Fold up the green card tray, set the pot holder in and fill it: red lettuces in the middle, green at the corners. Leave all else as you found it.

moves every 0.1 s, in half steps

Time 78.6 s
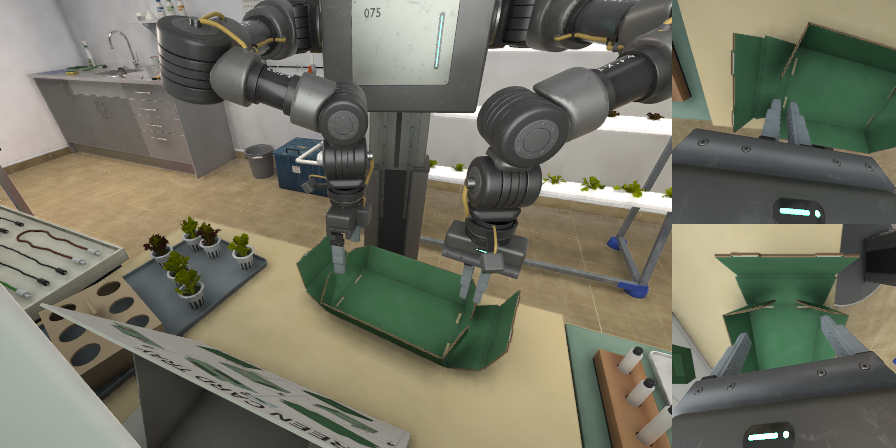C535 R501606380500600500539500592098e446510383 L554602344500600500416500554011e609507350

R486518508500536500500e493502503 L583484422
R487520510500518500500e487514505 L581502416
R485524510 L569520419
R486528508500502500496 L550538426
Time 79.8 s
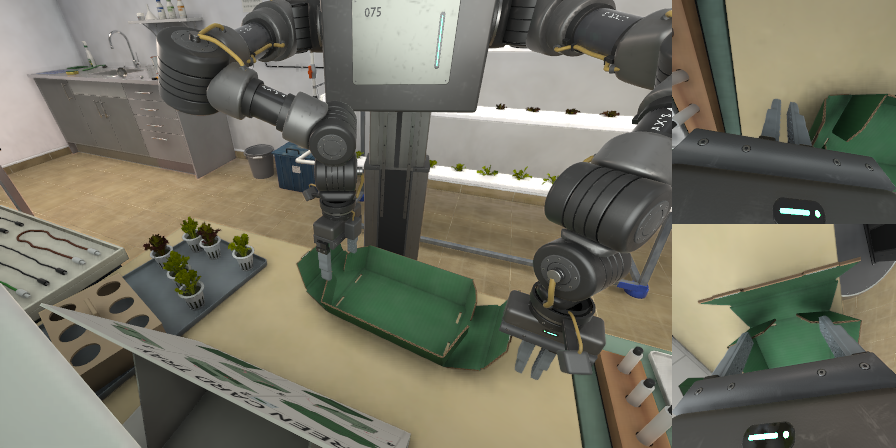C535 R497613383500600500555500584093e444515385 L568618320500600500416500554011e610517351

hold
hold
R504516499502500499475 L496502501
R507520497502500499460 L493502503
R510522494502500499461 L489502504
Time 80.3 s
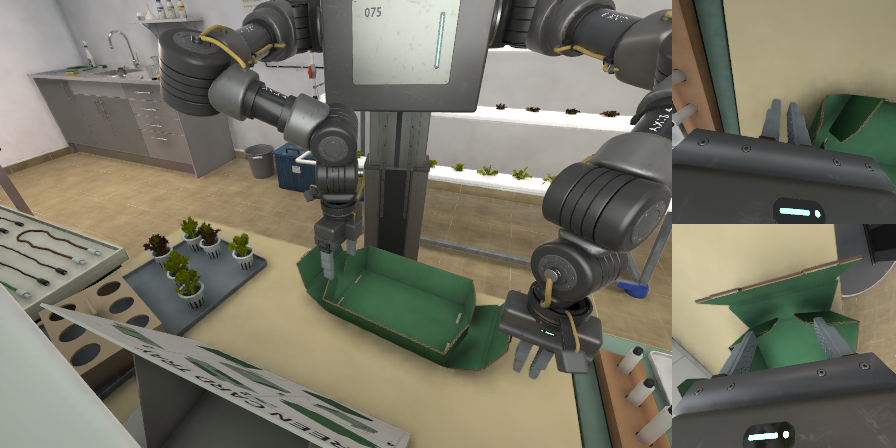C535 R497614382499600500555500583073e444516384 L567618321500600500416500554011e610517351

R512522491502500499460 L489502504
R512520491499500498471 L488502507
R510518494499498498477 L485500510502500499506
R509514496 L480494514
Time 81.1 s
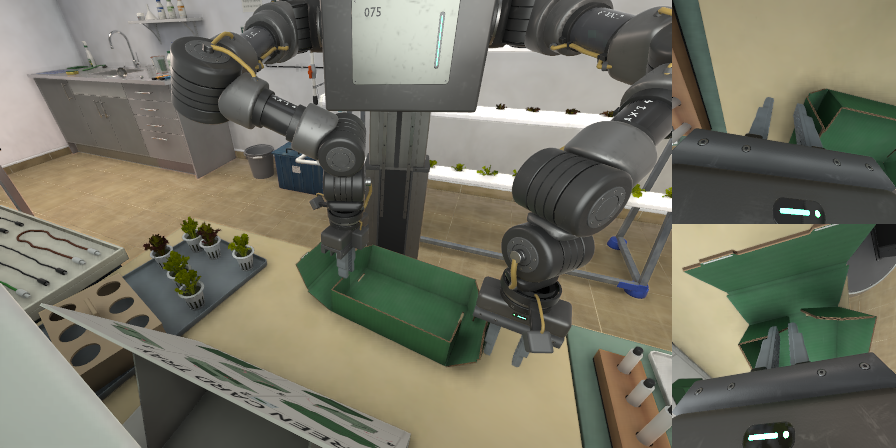C535 R500617380499600499555501583014e448518384 L559615326500600500416500555031e606515351

L467480520500500500507
L463484521497500503500
L461488522493500505508
L461494520490500506500e496494500
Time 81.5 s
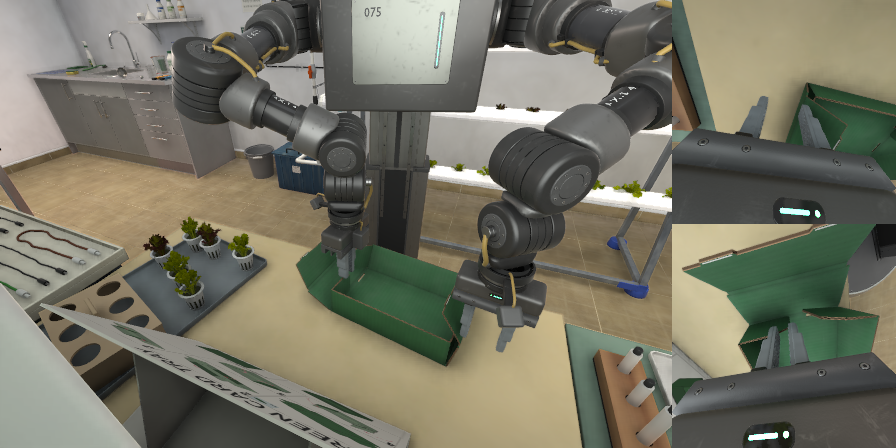C535 R500617380499600499555502583014e448519384 L552611331498600497416500554045e604514351

L464500519487500510505e502496499
L473508513484500513500e513508501
L480512510484500513500
L482520509482500514500
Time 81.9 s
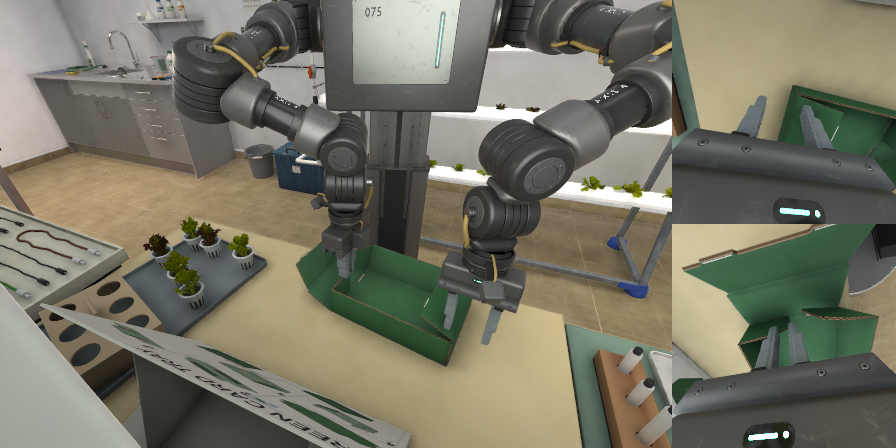C535 R500617380498600499555502583014e448518384 L548611334492598485416501554049e607514351

L478526511483500516500
L481532512483502516500
L478538511484502515489
L475548512484502513500
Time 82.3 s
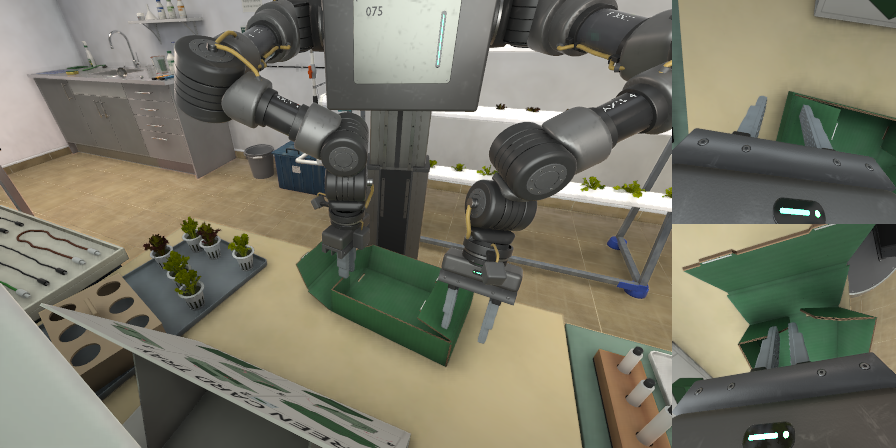C535 R500617380498600498555503583014e448519384 L546612334481593470415500553046e614518352

L474554515485502510500
L481554507493502505500
R496506491502500499500 L496506491502500499500
hold
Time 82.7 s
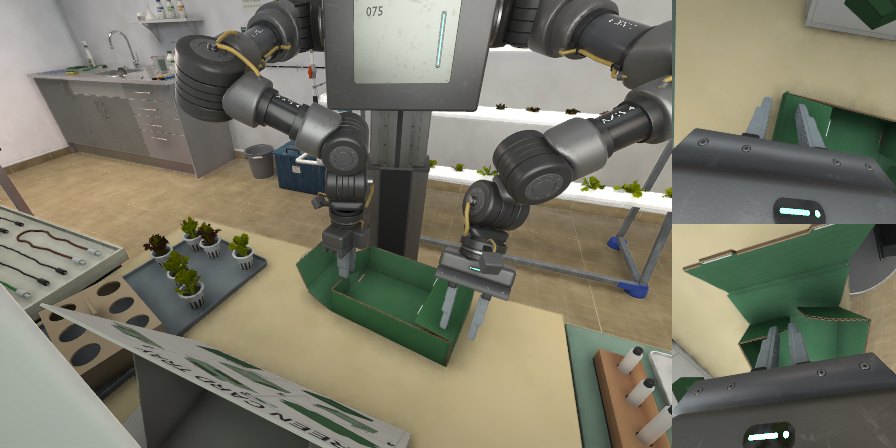C535 R500617380497600498556503583013e448518384 L545612336475589463415499553036e617521353

L494506491
hold
R501506502 L503508501
hold
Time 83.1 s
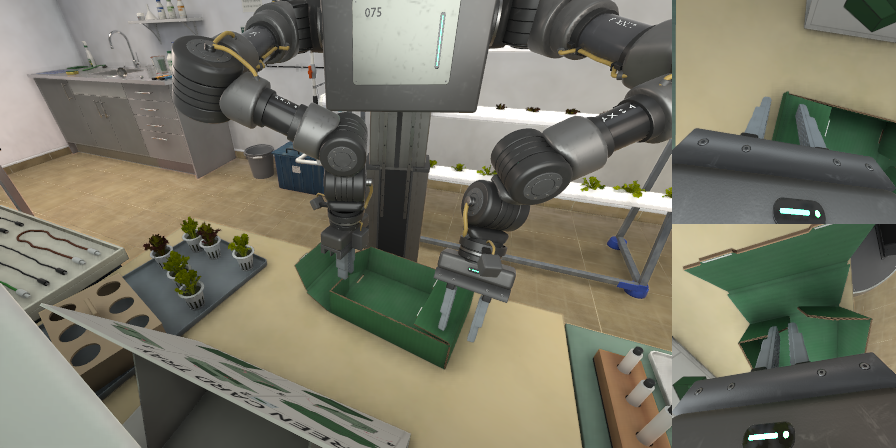C535 R499617379498600498556503583014e448518384 L544612334476590463415499553036e616520353

R504502505504500499540 L503508501501500497497
R511490517505500496540
R514478525505500496540
R504470522503500497540
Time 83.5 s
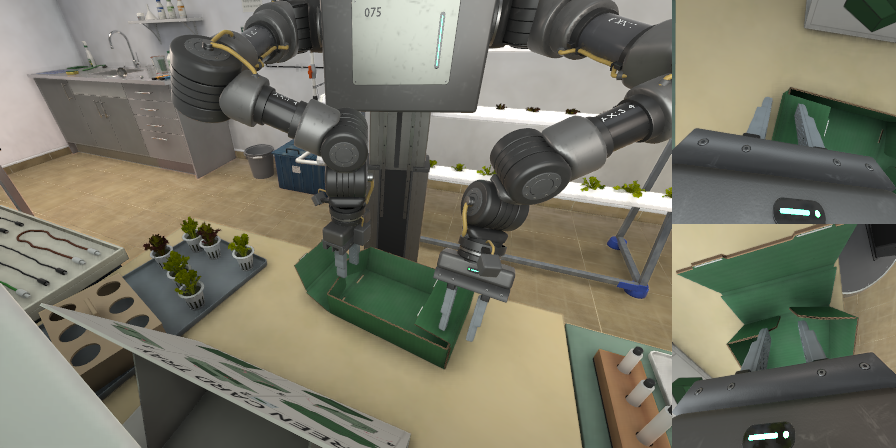C535 R501615382500600500556500583047e448517383 L544612335476590463415499553033e616520353

R493474514502500499540
R488488507502500499540
R493502505502500499529
R497510503
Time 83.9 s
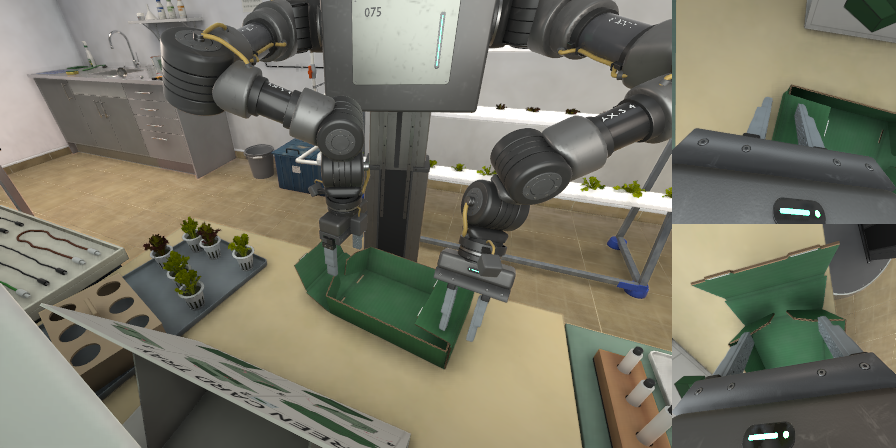C535 R500611384500600501556499583098e446515384 L544612334476590463415499553033e616520353

R498516501500500500496
R500518500 L504510500
R500518500500500500478
R502516499
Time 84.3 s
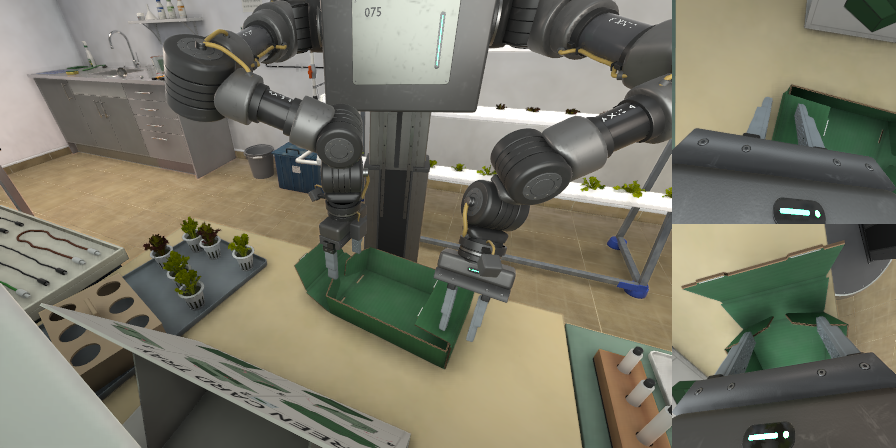C535 R500614384500600501556499583080e446518384 L544612335476590463415499553033e616520353

R501516497500500500482
R503518497 L502506499
R506514498500500500490
R506516498
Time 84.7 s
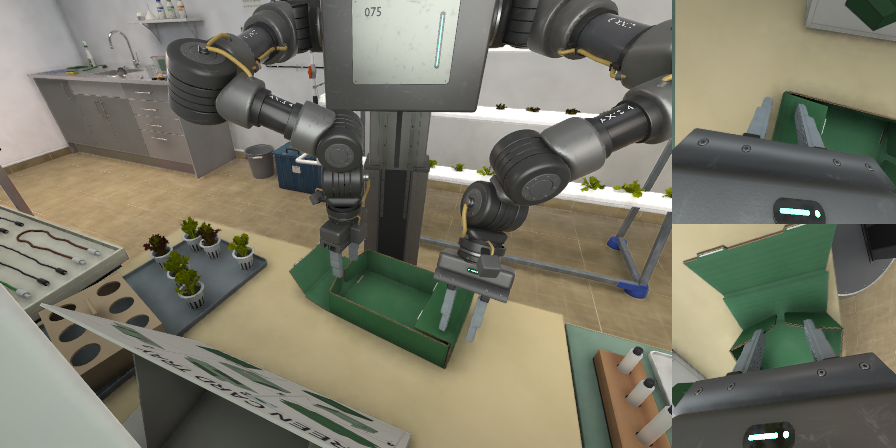C535 R500616384500600501556499583051e446519384 L544613335476590463415500553033e616520353

R507514497
R507516497
R507516497
hold
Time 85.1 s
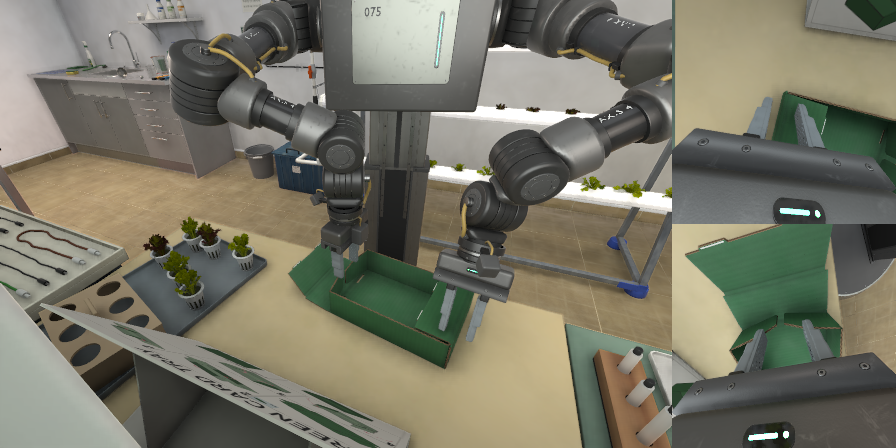C535 R500616383500600501556499583051e447519384 L544613335477590463415500553033e616521353

hold
hold
L505512502500504500509
L507520506499508498500
L505526507501508497500
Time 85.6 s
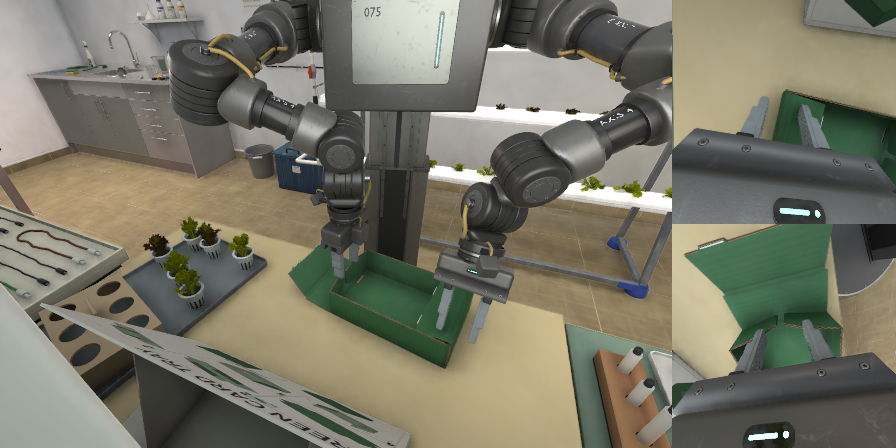C535 R500616383500600501556499583051e447519384 L544614335476590463417500555042e617522353

L501526504502504499495
L499524503
L499522503501500497500
L500516500
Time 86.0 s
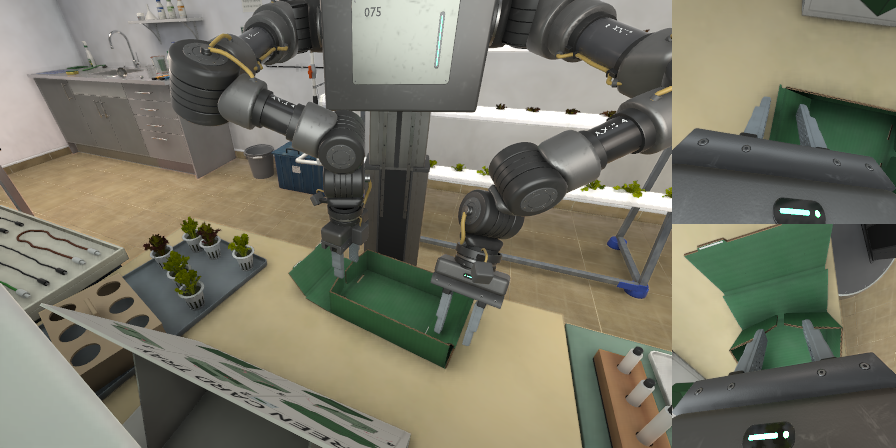C535 R500616383500600501556499583051e447519384 L543617337475590464418500557038e616524354

hold
hold
hold
hold
L501520497491500506488
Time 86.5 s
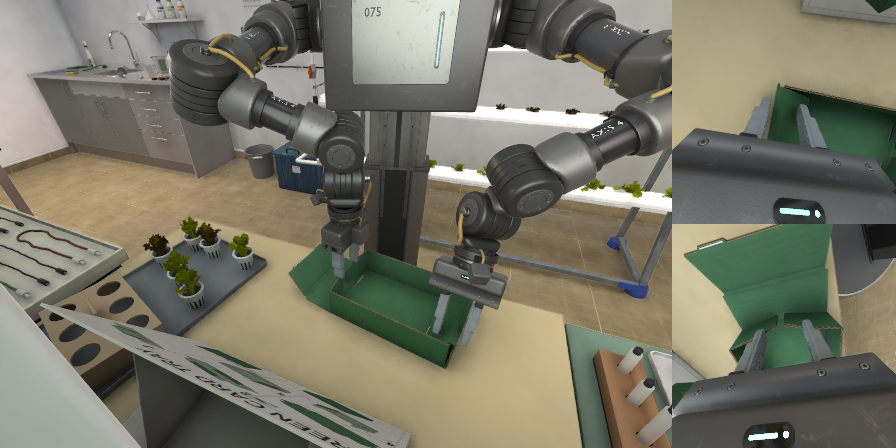C535 R500616383500600501556499583051e447519384 L543618337475589463418500557038e615525354

L497534499481500512485
L502538499476500516500
L504528499477500513490
L506520500488500507491
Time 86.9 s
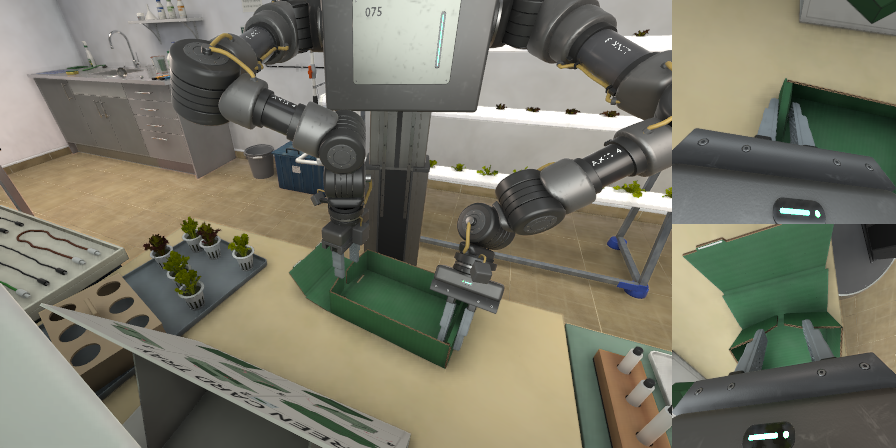C535 R501616383500600501556499583050e447519384 L543623336466579449417501556015e622533357

L504514500497502503492
L501508497
L500508500500502500497
hold
hold
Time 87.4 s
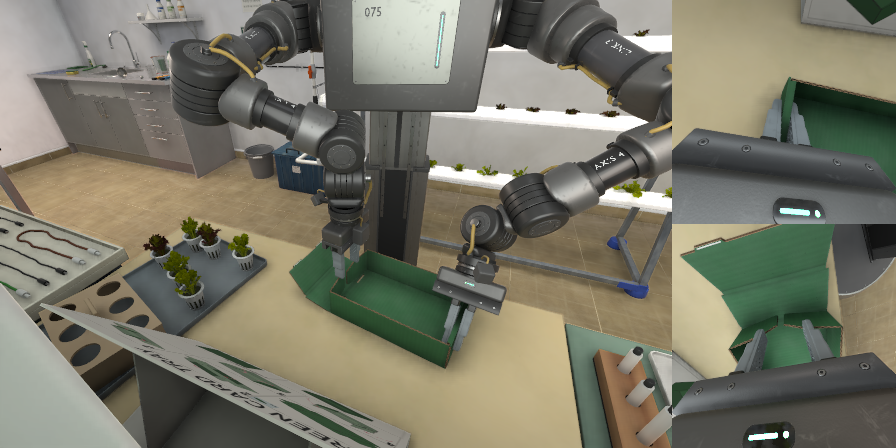C535 R501616383500600501556499583050e447519384 L544624336465579449417500556009e624534358

L500506500502500499500
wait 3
L502516499
L502526499
L502534499
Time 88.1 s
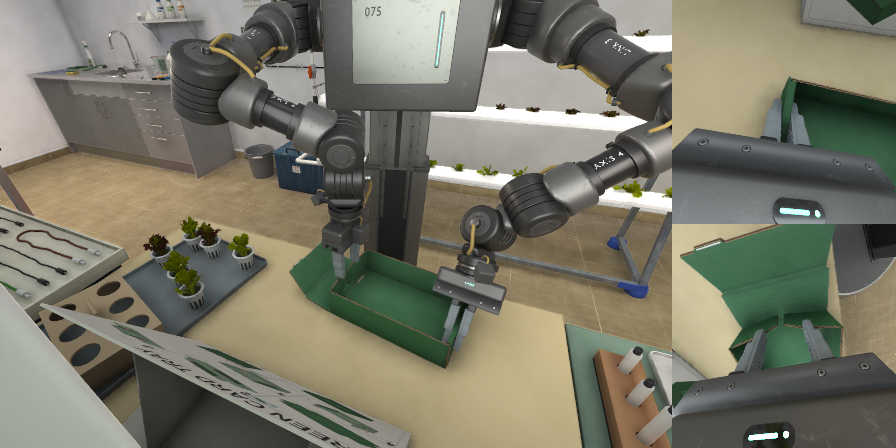C535 R501616383500600500556500583051e447519384 L544624336465579449417500556009e624534358

R501514502 L502542499e489518504
R498502501 L502548499
R492490501 L502548499
R479490506500502500500 L502546499502502499505
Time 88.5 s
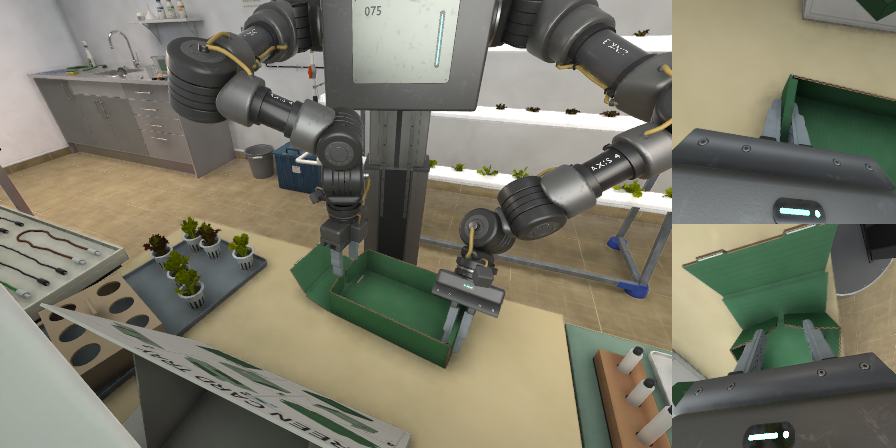C535 R499615384500600500556499583052e446519384 L544625336466579449417500556010e623535358

R470498512 L500544500500502500518
R476520510
R488536503e493516505 L501534497
R502534495e511518500 L502532495489502500500
